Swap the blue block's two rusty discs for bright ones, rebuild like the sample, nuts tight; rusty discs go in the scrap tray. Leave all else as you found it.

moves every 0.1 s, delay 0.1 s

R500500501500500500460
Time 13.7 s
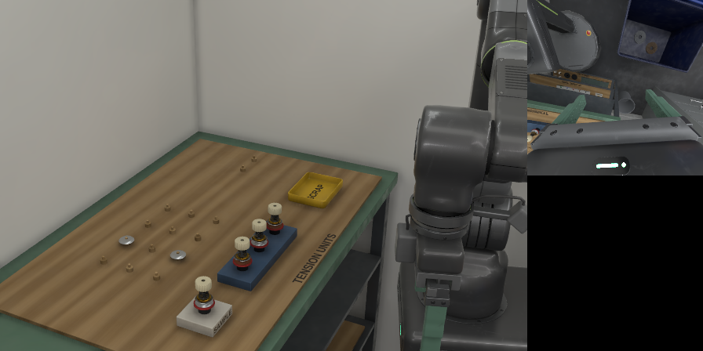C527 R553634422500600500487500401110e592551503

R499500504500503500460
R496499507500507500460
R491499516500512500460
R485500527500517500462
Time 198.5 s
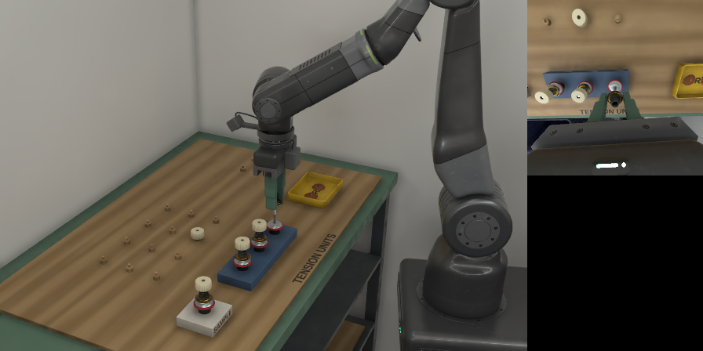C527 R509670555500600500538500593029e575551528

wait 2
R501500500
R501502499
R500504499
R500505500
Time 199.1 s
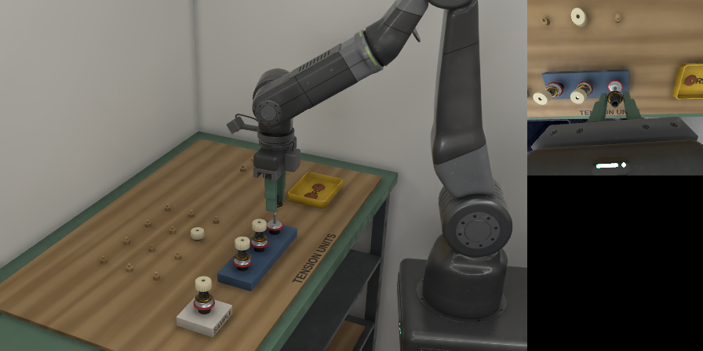C527 R510670555500600500538500593029e575551529

R501506500
R501508500
R501512500
R500514500
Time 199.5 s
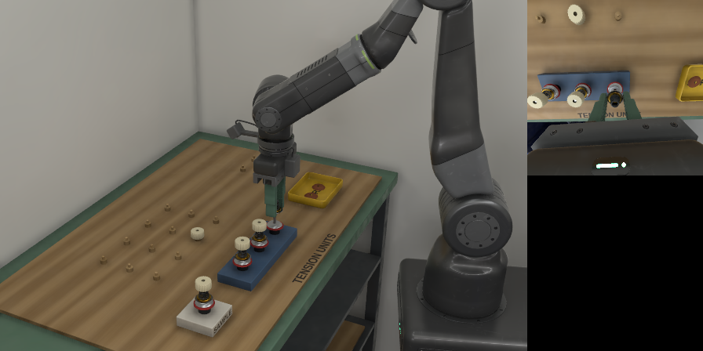C527 R510674555500600500538500593029e573552529

R500513500
R501510500
R501507500
hold
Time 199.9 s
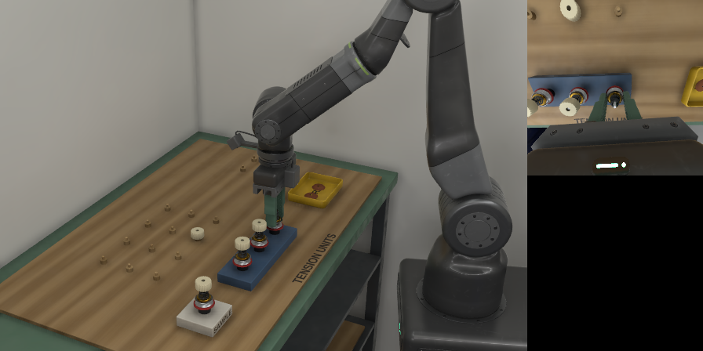C527 R509679555500600500538500593029e568553530

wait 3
R501500499500500500510
R501500499500500500508
hold
hold
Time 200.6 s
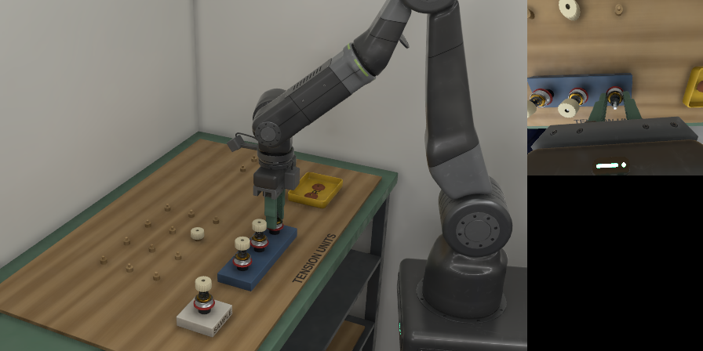C527 R510680555500600500538500593029e567553530

hold
hold
hold
hold
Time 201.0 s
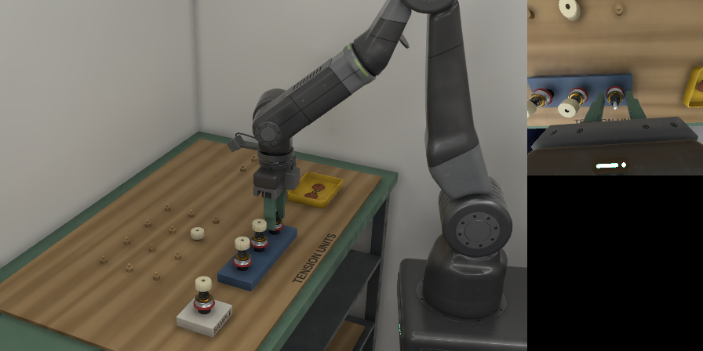C527 R510680555500600500538500593038e567553530

hold
hold
R500494500
R500486500
R501476500500500500497
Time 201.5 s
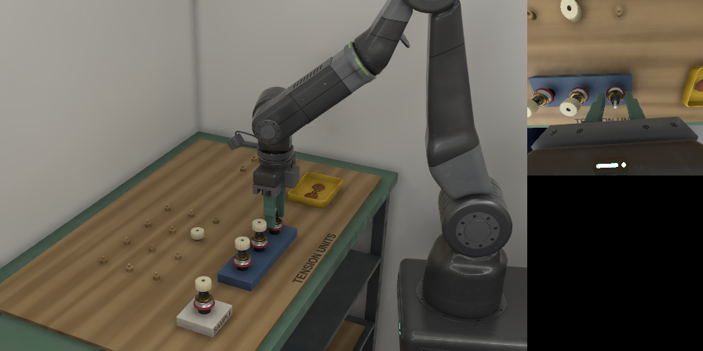C527 R509678555500600500538500593037e568553529

R500470500
R495476500
R488488500
R474496500500499500500
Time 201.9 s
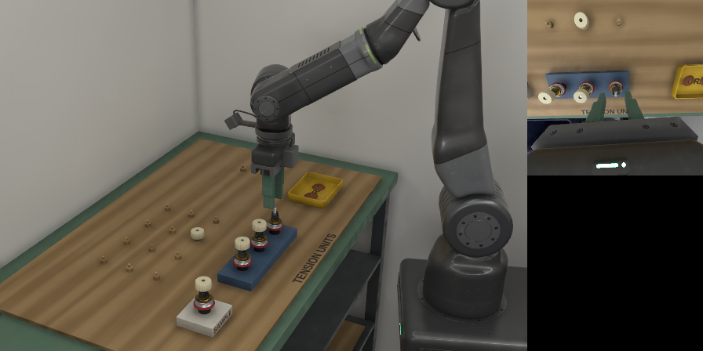C527 R507667555500600500538500593034e575551528

R462499500500498500500
R457501501
R456503501500499500500
R456512500
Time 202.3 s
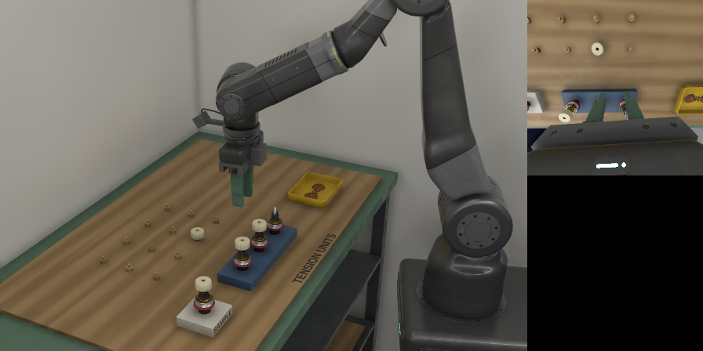C527 R489668555500600500536500593034e560556530

R457522500500499501500
R463529501
R472530501500499501500
R485523500
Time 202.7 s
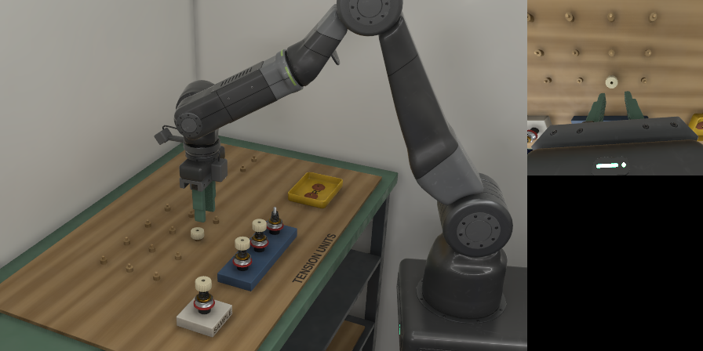C527 R473678555500600500535500594034e546563531

R495513499
R500505499
hold
hold
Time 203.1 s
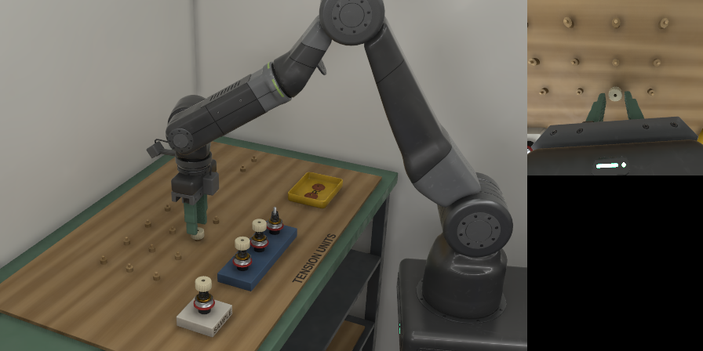C527 R471683555500600500534500594034e539566531

R501503501
R501508501
R501511500
R501510500
R501505500
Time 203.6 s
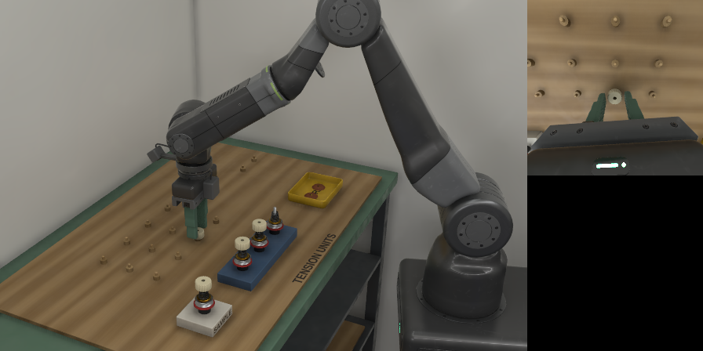C527 R471687555500600500534500594034e537568532

hold
hold
R501499499500500500479
hold
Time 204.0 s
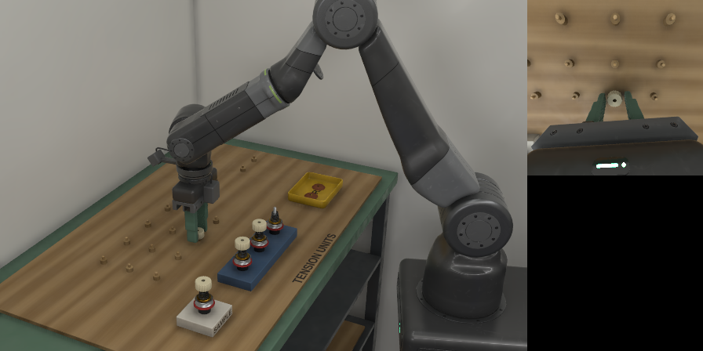C527 R471688555500600500534500594034e537568532

hold
hold
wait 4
R501494500
R502486500
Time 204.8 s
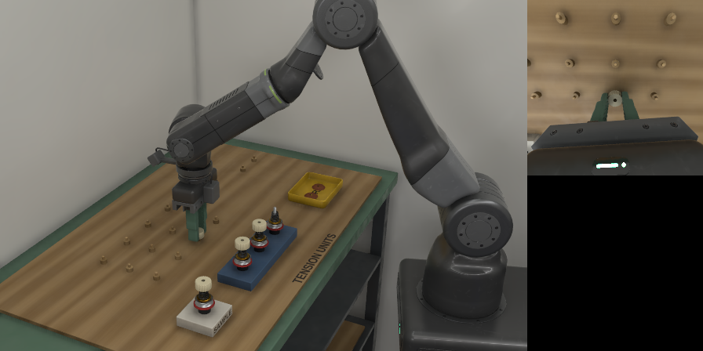C527 R471688555500600500534500594024e537568532

R506473500500499500500
R512464500
R525462500
R538467499
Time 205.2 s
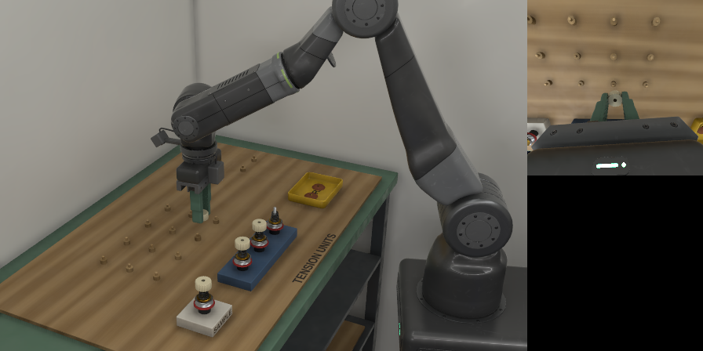C527 R476673555500600500534500594024e548561531

R545479499
R546491499500501499500
R545498499
R544500499500501500500
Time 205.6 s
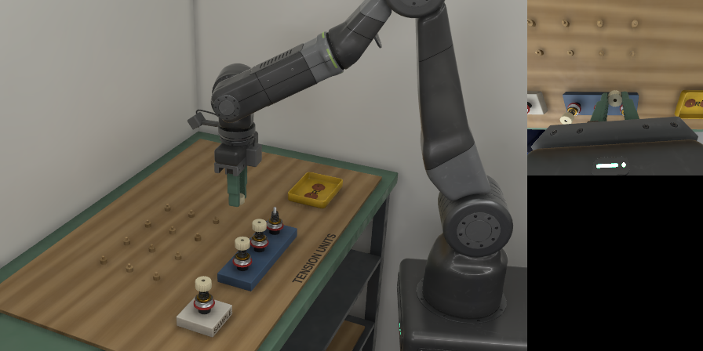C527 R496668555500600500535500594024e566554529

R540500500
R531500500
R517502499
R506504499
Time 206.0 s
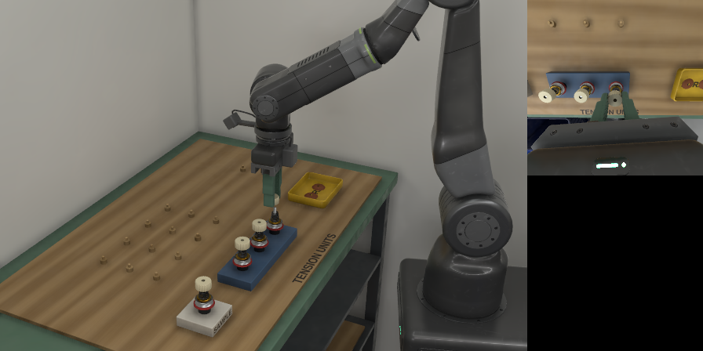C527 R509668555499600500535500594024e575551528

R501503500
hold
hold
R500501500
R500502500
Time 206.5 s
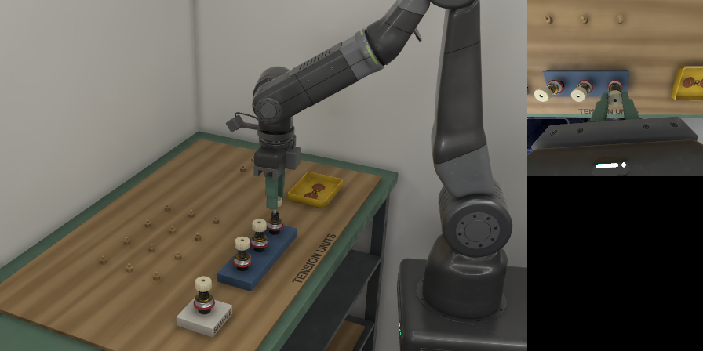C527 R510669555500600500535500594024e576551528

R501504500
R501505500
R500505500
R500504500
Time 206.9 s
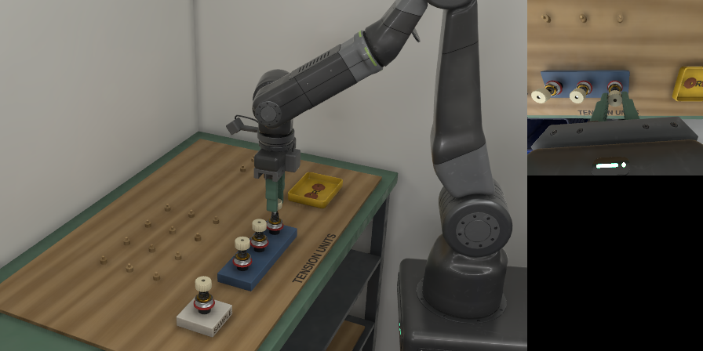C527 R510671555500600500535500594024e574552529

R501503499
R501502500501502500500
R501501500500511500500
R501501500500523500500
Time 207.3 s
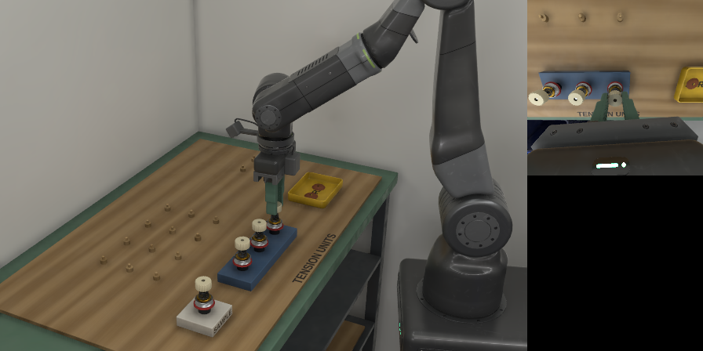C527 R509672555500600500536500593024e573552529

R501501500500539500500
R501501500500553500500
R501501500500559500500
R501501500500559499500
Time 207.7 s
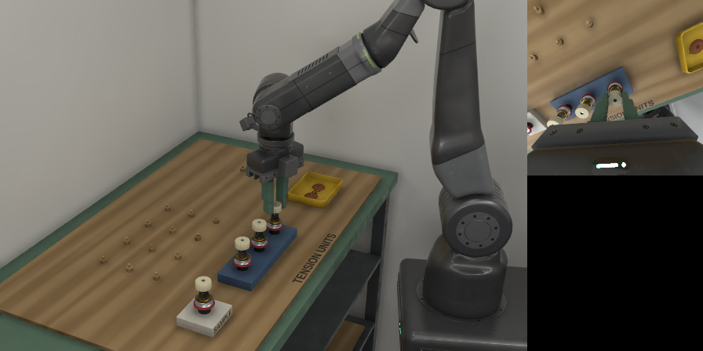C527 R509672555500600500586501551024e573552529

R500501500500559499500
R500501500500559500500
R500501500500559500500
R500501500500560499500
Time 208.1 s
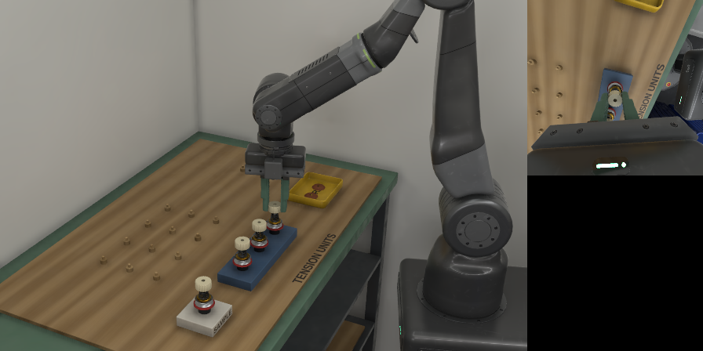C527 R509672555499600500597501476024e573552529

R500501500500560499500
R500500500500559499500
R500500500500559499500
R500500500500559500500
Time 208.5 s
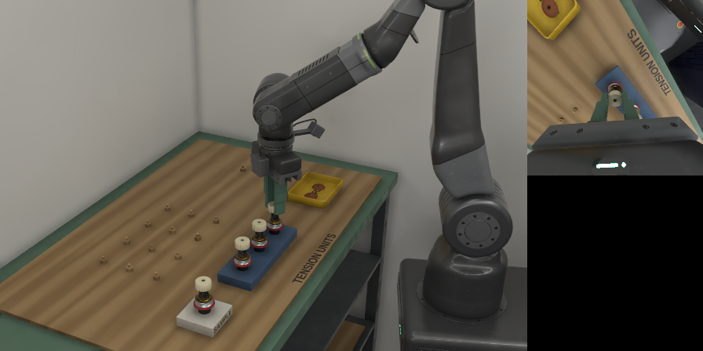C527 R510672555500600500542500409024e573552529

R500500500500560500500
R500500500500559500500
R500500500500559500500
R500500500500559500500
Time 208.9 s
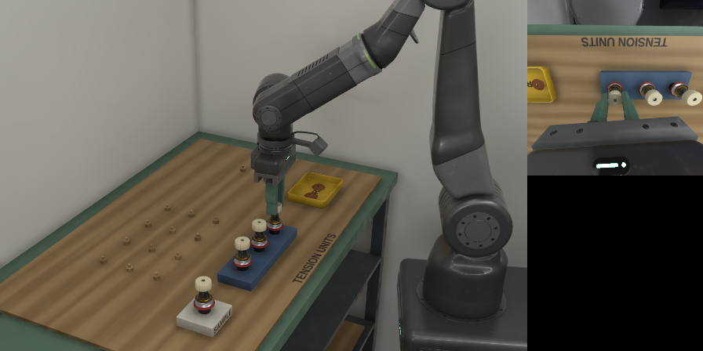C527 R510672555500600500446500416024e573552529

R500500500500559500500
R500500500499559500500
R500500500500558500500
R500500500500558500500
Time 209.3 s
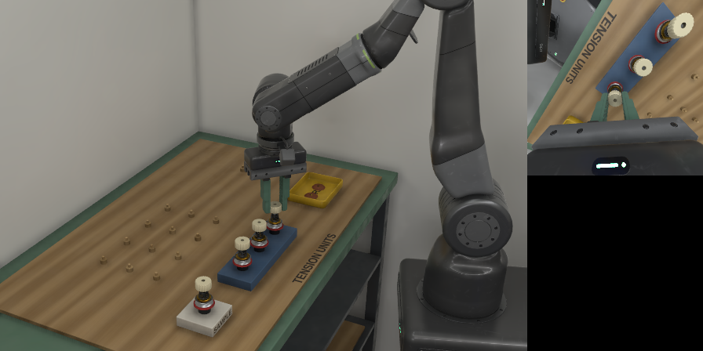C527 R509672555500600500402500479024e573552529

R500500500500559500500
R500500500500559500500
R501500500500559500500
R501500500500558500500
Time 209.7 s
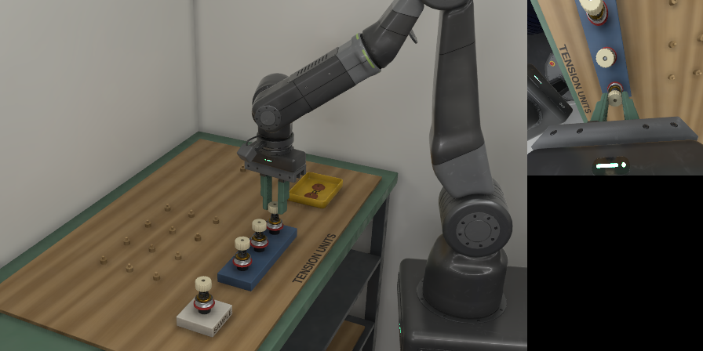C527 R509672555500600500422500563024e573552529

R501500500500551500500
R501500500500540500500
R501500500500523500500
hold
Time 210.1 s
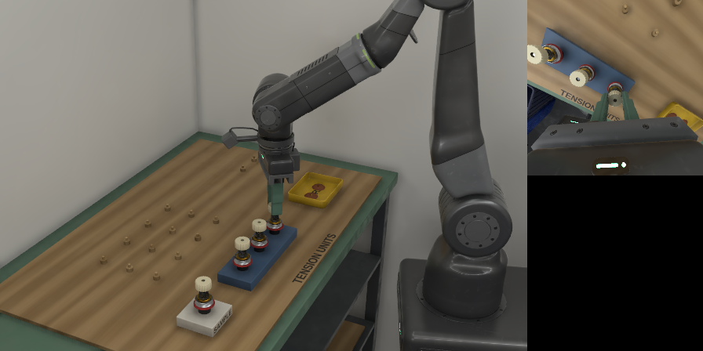C527 R509672555500600500491500600024e573552529

hold
hold
R501500500500489500510
R501500500500476500508
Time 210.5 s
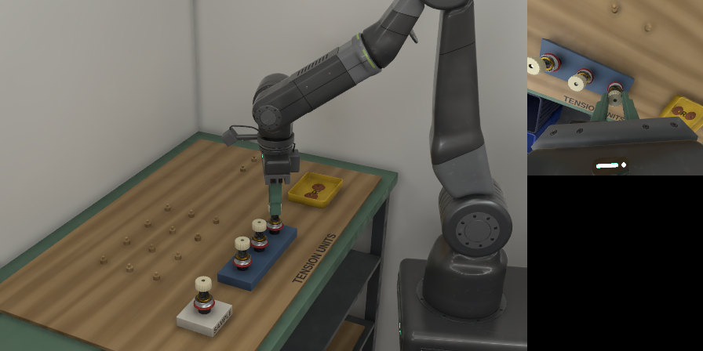C527 R509672555500600500493500600024e573552529

R501500500500460500500
R501500500500448500500
R500500500500443500500
R500500500500441500500
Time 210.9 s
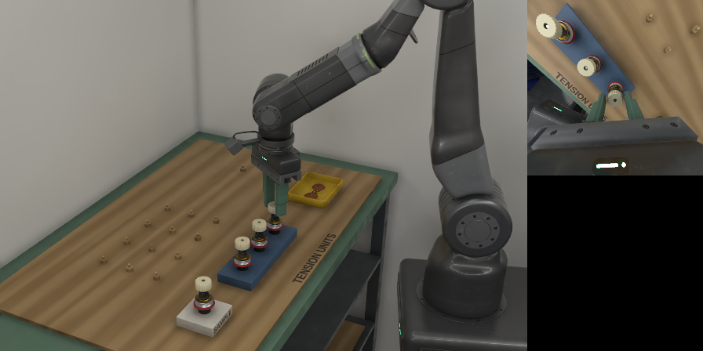C527 R510672555500600500441500581034e573552529

R500499500500441500500
R501499500500441500500
R501500500500441501500
R501500499500441501500
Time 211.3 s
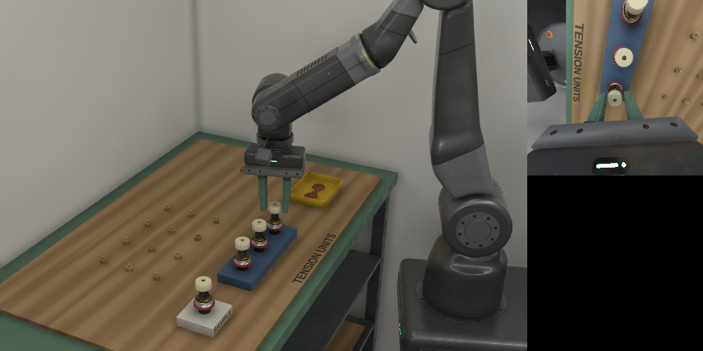C527 R509672555500600500400500505032e573552529

R500499499500441500500
R500499500500441500500
R500500500500441500500
R501500500500441500500
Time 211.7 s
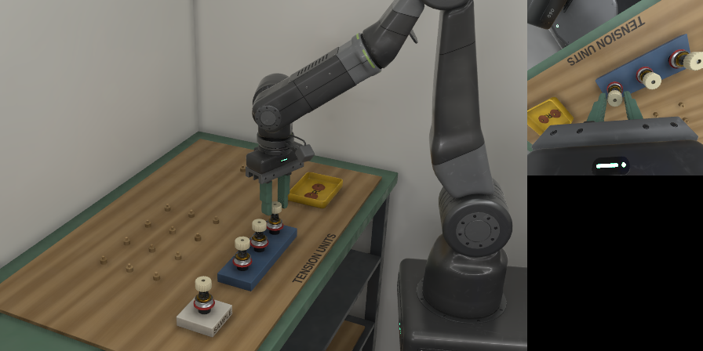C527 R509672555500600500434500425032e573552529

R501500500500441500500
R501499500500442500500
R500499500500442500500
R500500500500441500500
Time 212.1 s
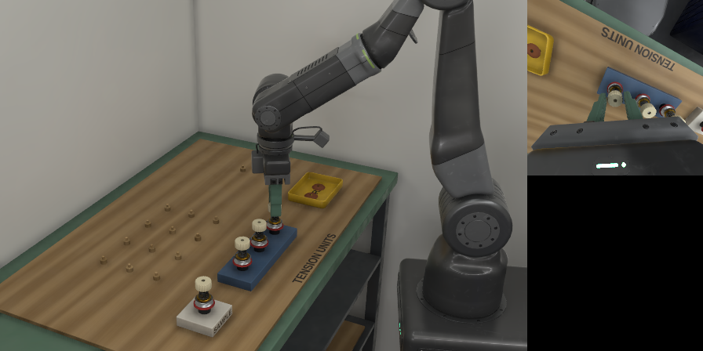C527 R510672555500600500528500404032e573552529

R501500500500441500500
R501500500500441501500
R501499500500441501500
R500499500500441500500
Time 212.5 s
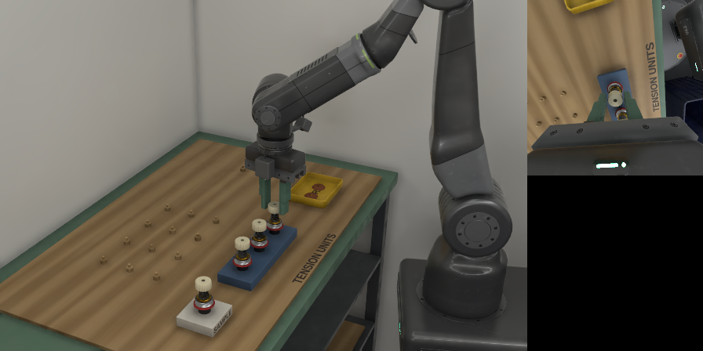C527 R509672555500600500588500452032e573552529

R500499499500441500500
R500500499500443500500
R501500500500449500500
R501500500500461500481
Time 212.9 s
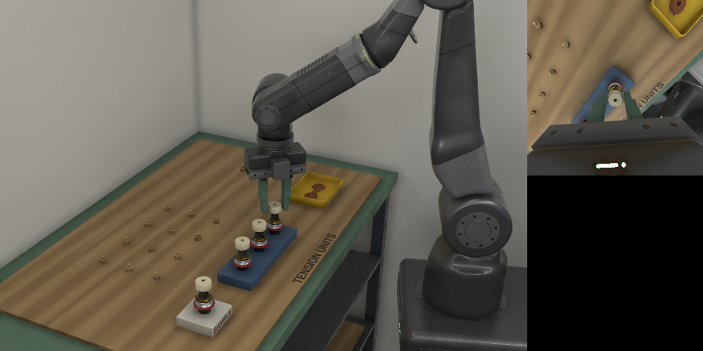C527 R509672555500600500589500546032e573552529

R501500500500488500500
R501499500500516500500
R500499500500538500500
R500500500500552500500
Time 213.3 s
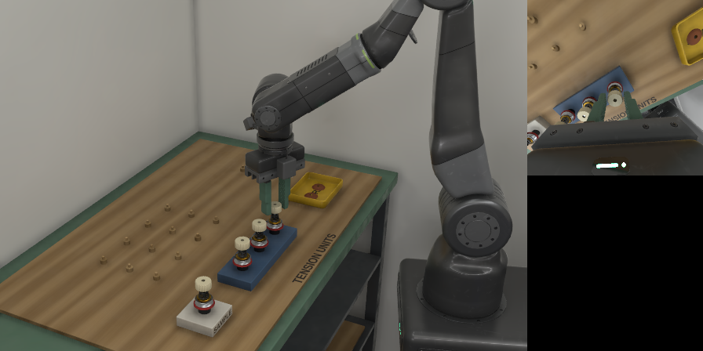C527 R509672555500600500587500550026e573552529

R500500500500558500500
R500500500500559500500
R500500500501559500500
R500500500500559500500
